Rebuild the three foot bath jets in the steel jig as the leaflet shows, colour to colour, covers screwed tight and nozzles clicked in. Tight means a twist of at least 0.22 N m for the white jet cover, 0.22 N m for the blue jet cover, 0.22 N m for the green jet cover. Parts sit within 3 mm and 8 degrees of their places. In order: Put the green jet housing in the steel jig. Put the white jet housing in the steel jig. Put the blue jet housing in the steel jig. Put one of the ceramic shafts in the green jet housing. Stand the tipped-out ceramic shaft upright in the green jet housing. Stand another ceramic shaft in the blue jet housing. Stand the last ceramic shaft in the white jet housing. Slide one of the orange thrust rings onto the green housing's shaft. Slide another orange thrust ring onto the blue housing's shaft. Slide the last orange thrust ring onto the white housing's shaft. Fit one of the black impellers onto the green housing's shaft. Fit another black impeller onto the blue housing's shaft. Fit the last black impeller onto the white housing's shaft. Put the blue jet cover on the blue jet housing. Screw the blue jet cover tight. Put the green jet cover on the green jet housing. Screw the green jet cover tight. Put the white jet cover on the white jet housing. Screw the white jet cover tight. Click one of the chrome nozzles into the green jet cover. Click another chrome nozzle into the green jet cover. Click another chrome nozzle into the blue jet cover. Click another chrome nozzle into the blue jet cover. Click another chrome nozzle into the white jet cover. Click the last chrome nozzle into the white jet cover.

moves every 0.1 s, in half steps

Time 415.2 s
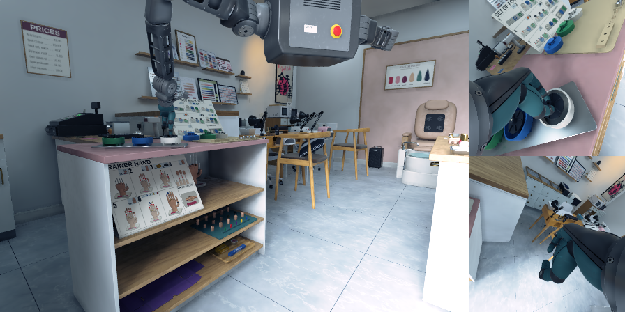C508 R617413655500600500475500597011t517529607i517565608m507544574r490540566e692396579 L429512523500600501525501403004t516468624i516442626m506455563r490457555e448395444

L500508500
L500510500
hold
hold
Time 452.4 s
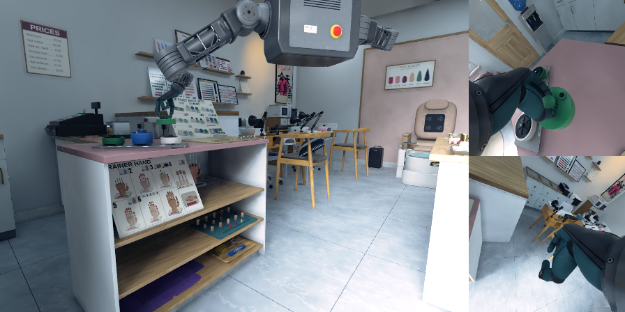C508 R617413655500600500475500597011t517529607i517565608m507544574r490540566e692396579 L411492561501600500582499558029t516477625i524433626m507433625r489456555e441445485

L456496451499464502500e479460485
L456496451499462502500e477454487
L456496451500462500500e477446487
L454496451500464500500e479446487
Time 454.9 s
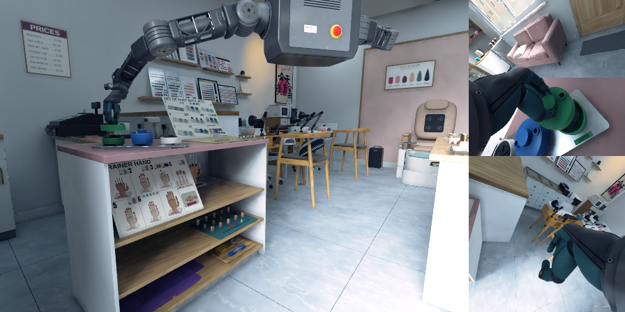C508 R617413655500600500475500597011t517529607i517565608m507544574r490540566e692396579 L368499514500600500498500600029t516477625i524433626m507433625r489456555e432425481

L487516517500502500500
L486522519
L488524513
L493522508
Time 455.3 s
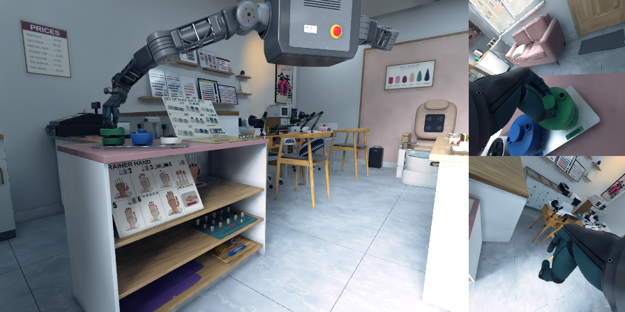C508 R617413655500600500475500597011t517529607i517565608m507544574r490540566e692396579 L365503518500600500499500600029t516477625i524433626m507433625r489456555e433431488

L497518503
L499514502
L500512500
L500508500
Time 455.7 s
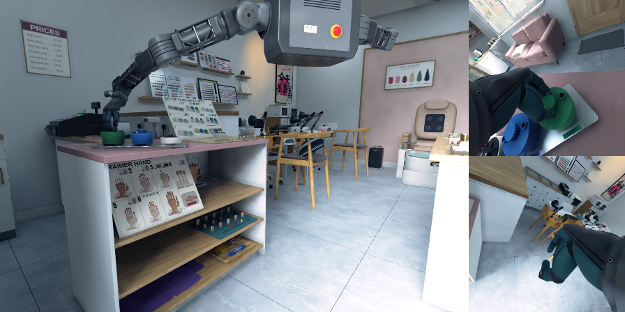C508 R617413655500600500475500597011t517529607i517565608m507544574r490540566e692396579 L365506518500600500499500600029t516477625i524433626m507433625r489456555e434434490

L500508500
L500508500
L500506500
hold
hold
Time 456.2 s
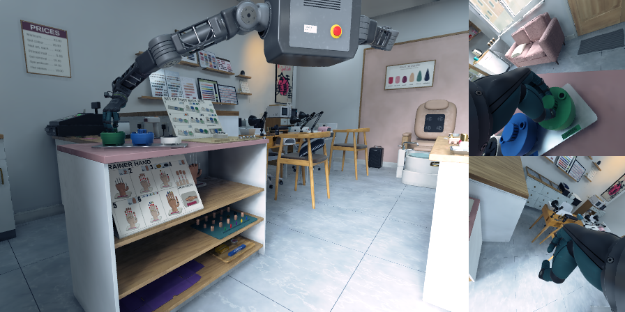C508 R617413655500600500475500597011t517529607i517565608m507544574r490540566e692396579 L364507518500600500499500600029t515477625i523433626m507433625r489456555e434434491

L501504498500514500500
L501504498500530500500
L499502498500544500500
L497502497500558500500e487442452
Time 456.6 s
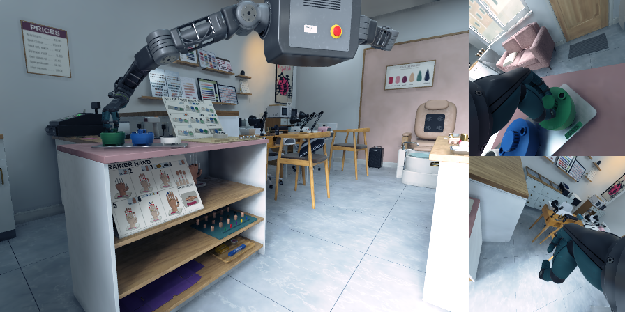C508 R617413655500600500475500597011t517529607i517565608m507544574r490540566e692396579 L364507518499600500519500598029t515477625i523433626m507433625r489456555e433431485

L496500499500566500500e477398466
L497500503500570500500
Re498500499 L496500505500576500500e478346533
L499502504500586500500e489360549
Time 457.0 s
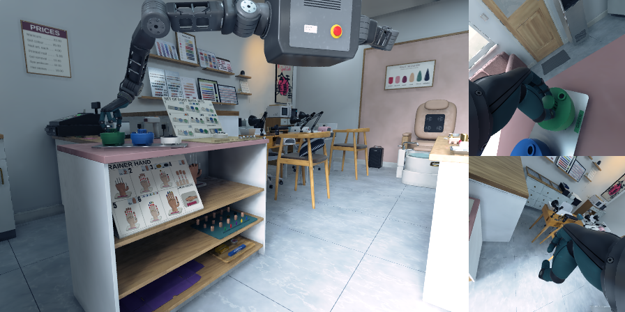C508 R617413655500600500475500597011t517529607i517565608m507544574r490540566e692396579 L365508518500600500565500576029t513477624i523434626m507432625r489456555e429404483

L498500501500592500500
L498500499500594500500
L498500501499594502500
L498500501499588502500
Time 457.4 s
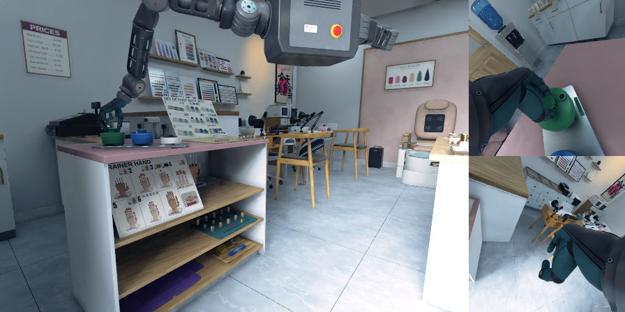C508 R617413655500600500475500597011t517529607i517565608m507544574r490540566e692396579 L365508518500600500599500517029t514478624i523434626m507433625r489456555e430386489

L498500501498582499500t506463486i498518493m499515494
L496500499498564499500
L496500499499544502500
L498500501501536502500
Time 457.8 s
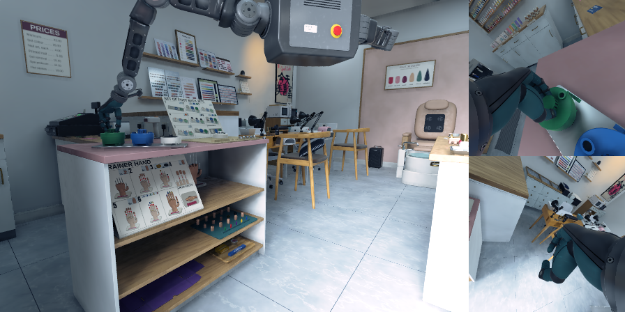C508 R617413655500600500475500597011t517529607i517565608m507544574r490540566e692396579 L365508518501600500595499470029t517477624i524434626m506434625r489456555e431386483

L497498503501536502500
L497498503499536502500
L495498503499534502500t501464486i497520493
L495498503500532500500
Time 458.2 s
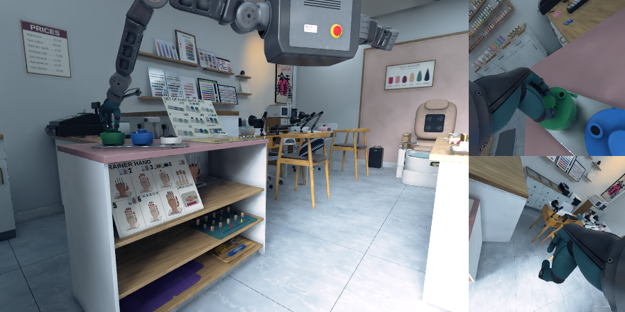C508 R617413655500600500475500597011t517529607i517565608m507544574r490540566e692396579 L365508518500600499584500446029t517477624i524433626m506434625r489456555e432390474

L497498503502530501500
L497498503501530502500
L497498503499530502500e504526478
L497498503499530502500
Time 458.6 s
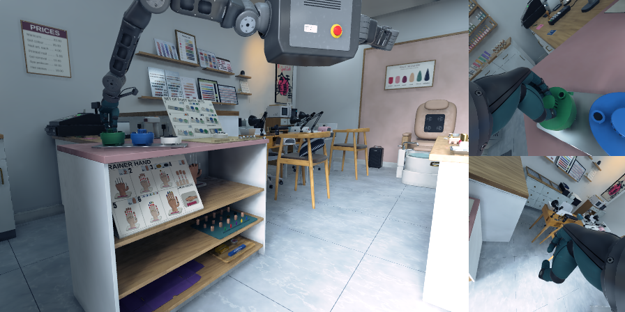C508 R617414655500600500475500597011t517529607i517565608m507544574r490540566e692396579 L365508518500600499570499429029t517477624i523433626m506434625r489456555e433395467

L497498503502538501500e500524494
L495500503502562501500
L495500503499582502500
L497498503499580502500t500464486
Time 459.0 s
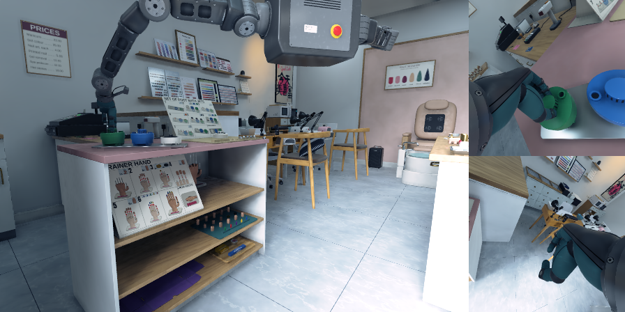C508 R617413655500600500475500597011t517529607i517565608m507544574r490540566e692396579 L365508518500600500534499406029t517477624i523433626m506434625r489456555e433402469

L497500503500566500500
L497500503502548501500
L499500502502534501500
L499500502500518500500
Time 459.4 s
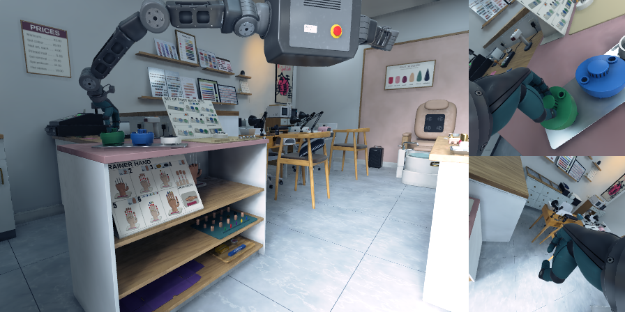C508 R617413655500600500475500597011t517529607i517565608m507544574r490540566e692396579 L365508518500600500496500400029t517477624i523433626m506434625r489456555e430408478

hold
Lt499464487
hold
hold
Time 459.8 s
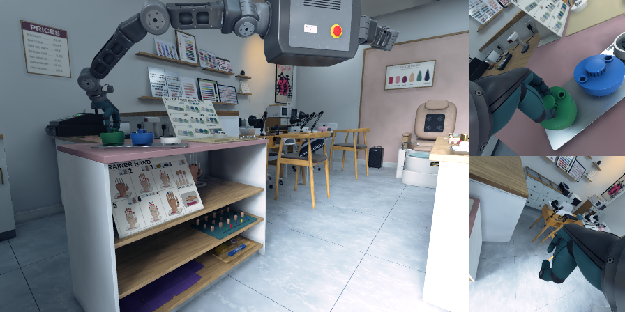C508 R617413655500600500475500597011t517529607i517565608m507544574r490540566e692396579 L365508518501600500494500400029t516477624i523433626m506433625r489456555e430408479

Lt499476493i499513496m500510496
Lt500494499i500503499m500502499
Lt500501500i500498500m500499500
Lt500503500i499496500m500497500
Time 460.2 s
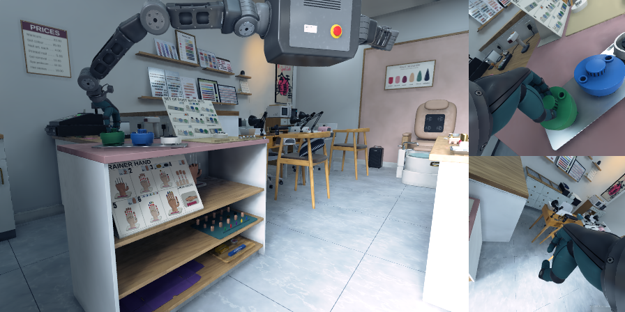C508 R617413655500600500475500597011t517529607i517565608m507544574r490540566e692396579 L365508518500600500494500400032t516479625i524432626m506432625r489456555e430408479

Lt500505500i499493500m500494500r500501501
Lt499508500i500488500m500489500r500502505
Li500492500m500491500
Lt499502500r501501505
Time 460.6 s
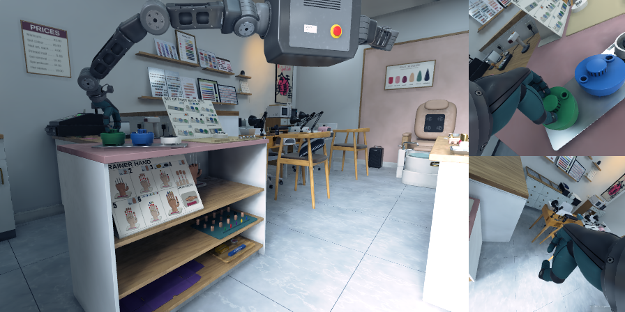C508 R617413655500600500475500597011t517529607i517565608m507544574r490540566e692396579 L365508518500600500494500400049t516486625i523422626m506423625r489458559e430408479

Lr501501505
Lr500501505
Lt500499500r500501504
L504494499
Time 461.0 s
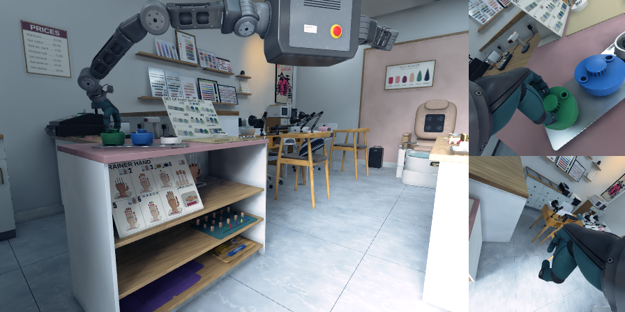C508 R617413655500600500475500597011t517529607i517565608m507544574r490540566e692396579 L365508518500600500494500400050t515486625i523421626m506421625r490460565e430408479

L507488498500496500500
L504488499500484500500
L502494501500468500500
L502496501500452500500
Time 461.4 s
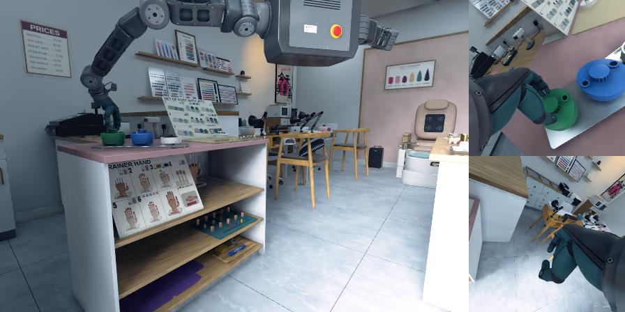C508 R617413655500600500475500597011t517529607i517565608m507544574r490540566e692396579 L366506518500600500506500400049t515485625i523421626m506421625r490460566e431404473

L501498498500436500500
L500498500502424501500
L500500500502420501500
L499500502502434501500
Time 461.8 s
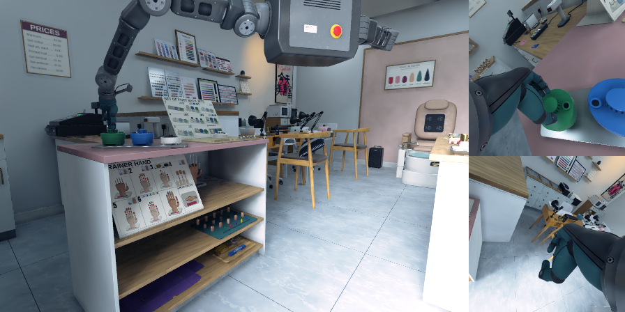C508 R617413655500600500475500597011t517529607i517565608m507544574r490540566e692396579 L366506518500600500557500418049t515485625i523421626m506421625r490460566e434396466

L499500502500454500500
L499500502500462500500
L500500500500464500500
L500500500500466500500
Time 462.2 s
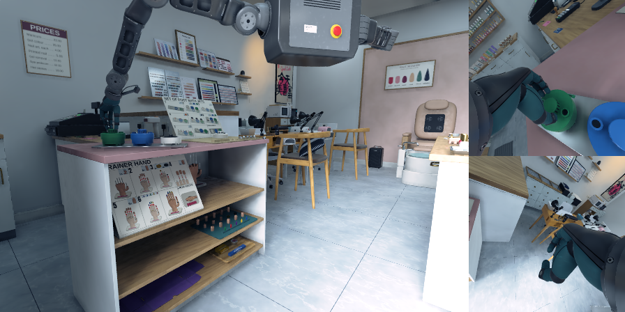C508 R617413655500600500475500597011t517529607i517565608m507544574r490540566e692396579 L366505518500600500580500440049t515485625i523421626m506421625r490460566e433389471

L498500499500462500500
L500500500500454500500e494476542
L502502499500450500500
L501502498500448500500
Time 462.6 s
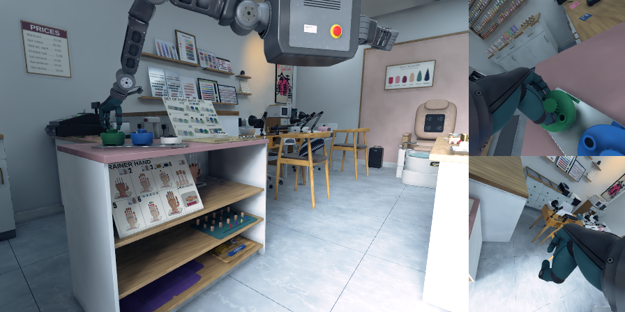C508 R617413655500600500475500597011t517529607i517565608m507544574r490540566e692396579 L365505518500600501595500470049t515485625i523421626m506421625r490460566e432384480

L498500499500434500500
L498500499500416500500
L501502498498406499500
L503502497499402498500
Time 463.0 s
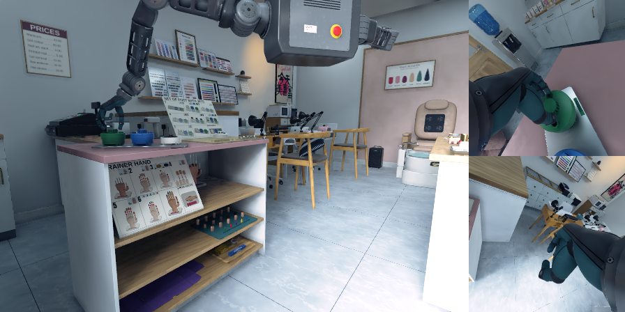C508 R617413655500600500475500597011t517529607i517565608m507544574r490540566e692396579 L365505518499600500596501528049t515485625i523421626m506421625r490460566e430387485

L503502497501402498500
L501502498500402500500
L499502498500402500500
L499504496500404500500
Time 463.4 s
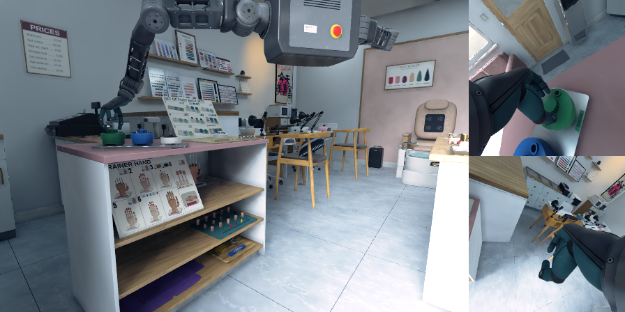C508 R617413655500600500475500597011t517529607i517565608m507544574r490540566e692396579 L365505518500600501552499586049t515485625i523421626m506421625r490460566e429408482

L501506496498414499500
L504508499498428499500
L504508501498444499500
L500508500498460501500
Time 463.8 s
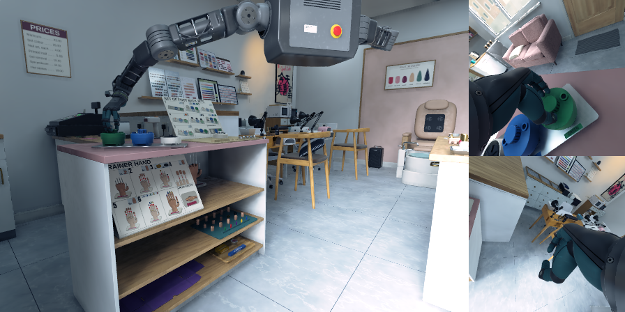C508 R617413655500600500475500597011t517529607i517565608m507544574r490540566e692396579 L365506518501600501498499600049t515485625i523421626m506421625r490460566e432428490

L500506500498478501500
hold
hold
hold
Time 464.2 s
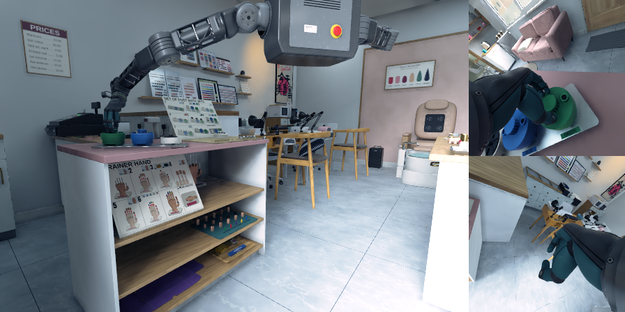C508 R617413655500600500475500597011t517529607i517565608m507544574r490540566e692396579 L365507518500600500488500599049t515485625i523421626m506421625r490460566e433431494

hold
Lt500496500i501504500m500504500
Lt500495500i501505500m500505500
Lt500495500i500505500
Lt500495500i500506500m501505500
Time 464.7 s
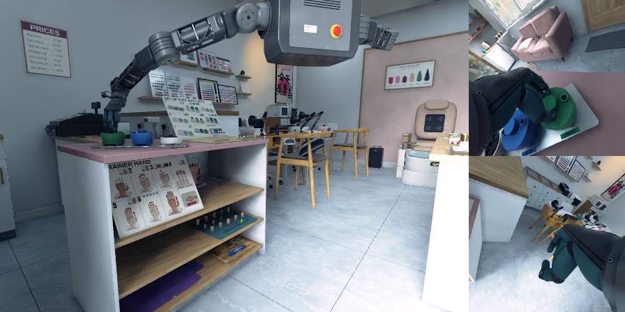C508 R617413655500600500475500597011t517529607i517565608m507544574r490540566e692396579 L365507518500600500489500599041t515481625i524426626m506426625r490460566e433431494

Lt500496500i500506500m501505500
Lt500495500i500506500m500505500
Lt500501500i500506500m500505500
Li500501500m500505500
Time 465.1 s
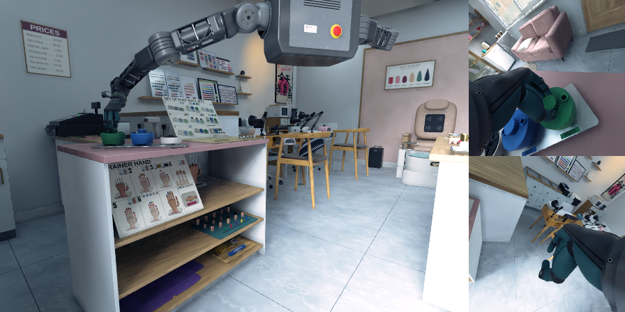C508 R617413655500600500475500597011t517529607i517565608m507544574r490540566e692396579 L365507518500600500489500599033t515480625i524432626m506432625r490460566e433431494

Lm500505500
Lt500494499i499504499m500501499
Lt501480495i499511497m499506497r500500498
Lt502471492i498515496m499511495r500500497
hold
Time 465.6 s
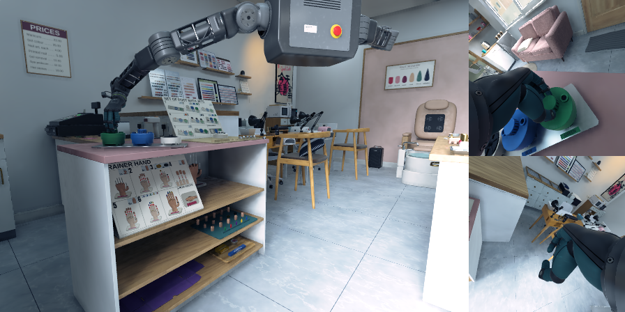C508 R617413655500600500475500597011t517529607i517565608m507544574r490540566e692396579 L365507518500600500489500599030t515478624i524433626m506433625r490460564e433431494

L498502499500510500500i498515495m500512495r500500497
L496504499500526500500t502473492i498516495r500500497
L496504499502542501500t503471491i498517495m500513495
L498504499502558501500t503467489i497518495m500514495r500500497
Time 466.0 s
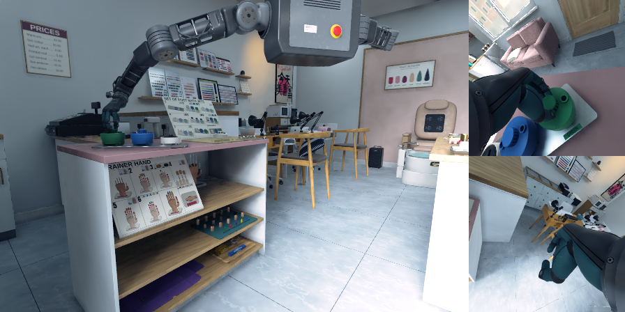C508 R617413655500600500475500597011t517529607i517565608m507544574r490540566e692396579 L365507518500600500512500599029t514478624i524434625m506434624r490460560e432427489

L498502501500576500500t505465487i497519494m499516494
L497502503500590500500r500499497
L498502506500596500500
Re500500500 L501502504500598500500e494378513
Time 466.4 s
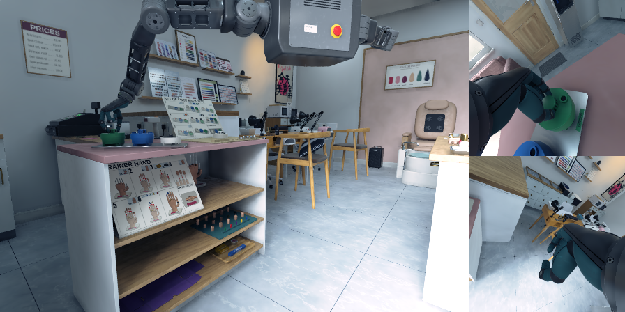C508 R617414655500600500475500597011t517529607i517565608m507544574r490540566e692396579 L365508518500600499571501571029t514477624i524433626m505434625r490459557e429405482

L501502504500598500500r500499499
L499502504500598500500
L499502504500596500500
L499502504500594500500r500499499
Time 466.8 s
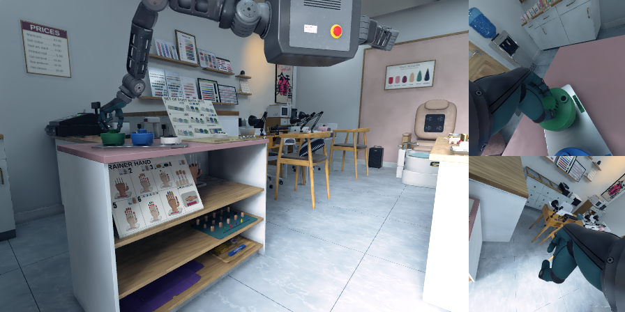C508 R617413655500600500475500597011t517529607i517565608m507544574r490540566e692396579 L365508518499600500600501506029t514478624i524434626m505435625r490458556e430387485

L501502502501578498500
L501502502501558498500
L501502502500546500500
L501502502500542500500
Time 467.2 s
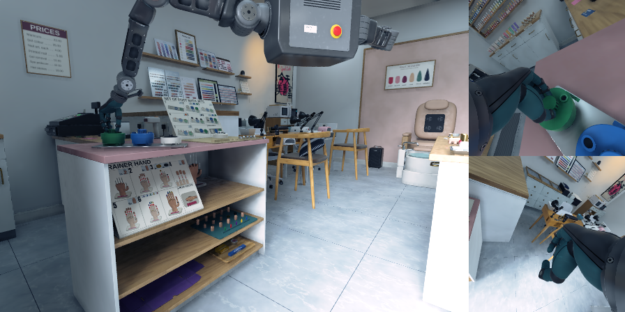C508 R617413655500600500475500597011t517529607i517565608m507544574r490540566e692396579 L365508518500600500593500464029t515478624i524434626m505435625r490457556e431386481

L502502501500540500500
L502500501502536501500
L499500502500532500500
L499500502500530500500
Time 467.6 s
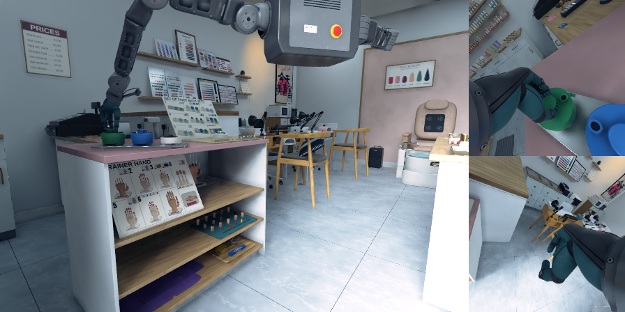C508 R617413655500600500475500597011t517529607i517565608m507544574r490540566e692396579 L365508518500600500581500441029t516478624i524434626m505435625r490457556e432391472

L499500502500530500500
L499500502500530500500
L501500502500530500500
L502500501500542500500e503522489
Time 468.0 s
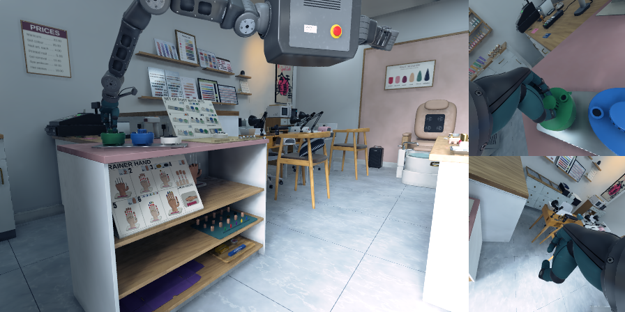C508 R617413655500600500475500597011t517529607i517565608m507544574r490540566e692396579 L366508518500600500567500426029t516478624i524434626m505435625r490457556e434396467

L500500500500560500500t502464487i497519493m501514494
L500500500502566501500
L500500500500558500500
L499500502500544500500
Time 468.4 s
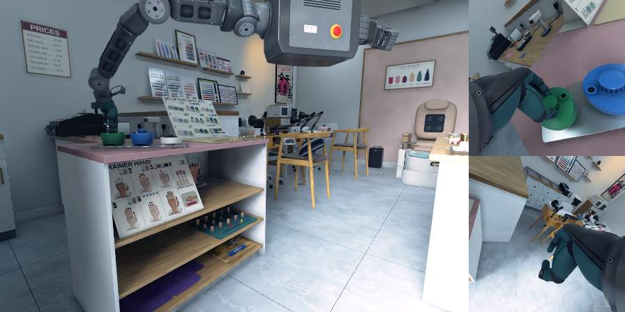C508 R617413655500600500475500597011t517529607i517565608m507544574r490540566e692396579 L366508518500600500525500403029t519478624i523433626m506435625r490457556e432402469

L499500502500530500500
L500500500500524500500t497465487i498521493m500513494
L500500500500524500500
L500500500500522500500t494465487
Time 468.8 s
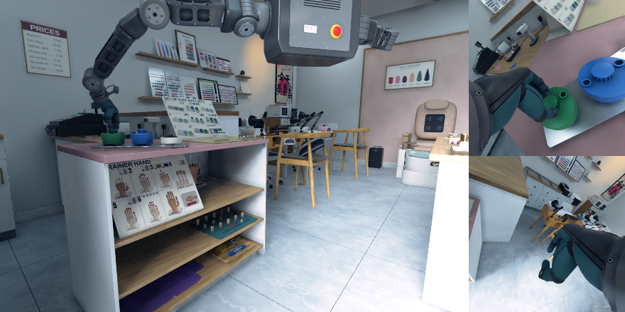C508 R617413655500600500475500597011t517529607i517565608m507544574r490540566e692396579 L365508518500600500507500400028t521477624i523432626m506436625r490457556e431405474

L500500500498522499500
L499500502498524499500t492465487
L499500502500524500500
L500500500500518500500
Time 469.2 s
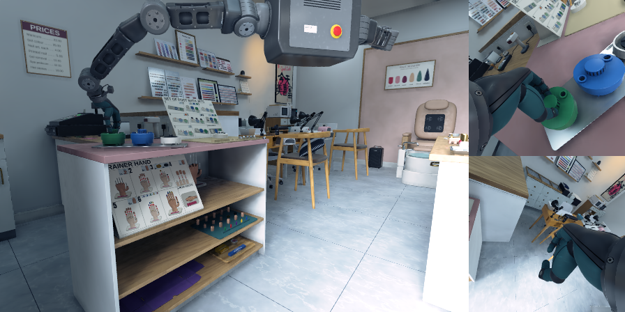C508 R617413655500600500475500597011t517529607i517565608m507544574r490540566e692396579 L365508518500600500492500400028t521477624i523433626m506436625r490457556e430408478

Lt490465487
hold
hold
Lt489465487
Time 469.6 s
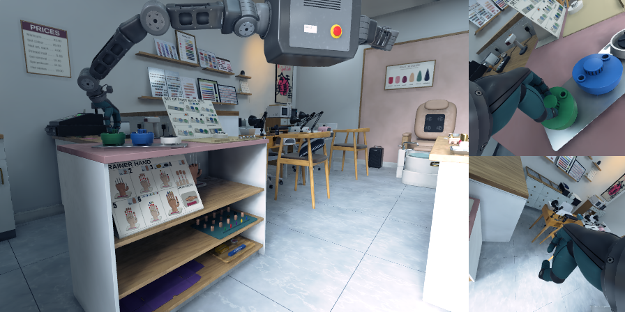C508 R617413655500600500475500597011t517529607i517565608m507544574r490540566e692396579 L365508518500600500490500400028t521477624i523432626m506436625r490457556e430409479

hold
hold
Lt488465487
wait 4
L501502498
Lt490465487i499521493
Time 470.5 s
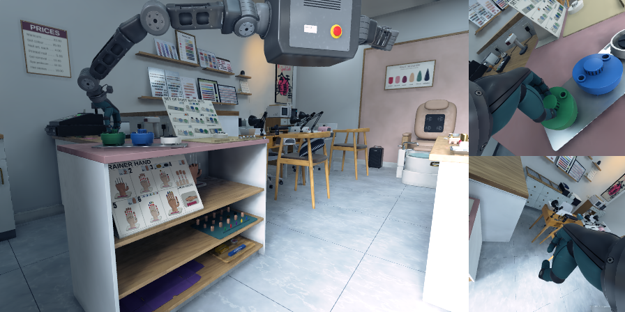C508 R617413655500600500475500597011t517529607i517565608m507544574r490540566e692396579 L365508518500600500491500400028t517477624i523433626m506436625r490457556e430409479

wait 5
L501502498
hold
hold
L501502496
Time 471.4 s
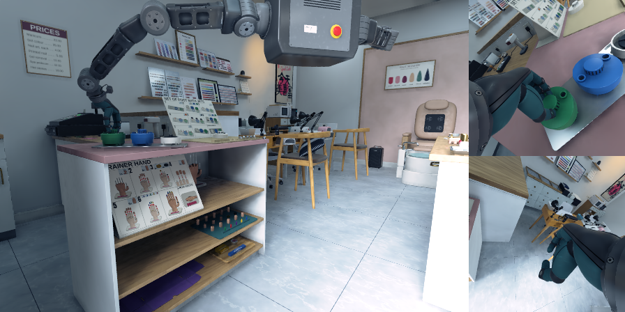C508 R617413655500600500475500597011t517529607i517565608m507544574r490540566e692396579 L365508518500600500491500400028t516477624i526433626m506435625r490457556e430409479

hold
hold
Lt503472490i495521492m500511495
Lt518479493i495518494m499511496
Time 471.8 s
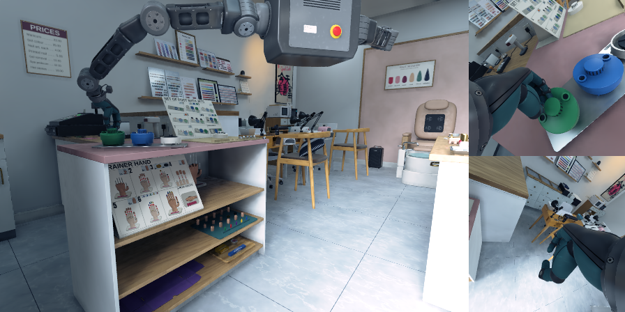C508 R617413655500600500475500597011t517529607i517565608m507544574r490540566e692396579 L365508518500600501490501401000t501452615i524445622m506444621r490457556e430409480

L501504490498500499500t515489497
Lt515489497m499511497
Lt513488495i498511496m499513495
Lt513486494i498512496
